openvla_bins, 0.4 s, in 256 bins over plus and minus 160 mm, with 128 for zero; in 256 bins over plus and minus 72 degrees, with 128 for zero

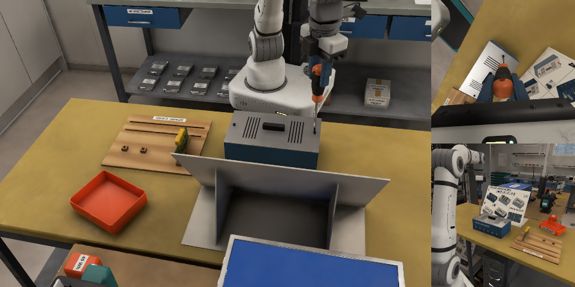R 247 -158 983, 8 74 66, 45 57 -69, 31. Camera 1712, -7 -74 -67

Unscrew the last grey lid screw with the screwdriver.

128 126 129 135 195 189 1
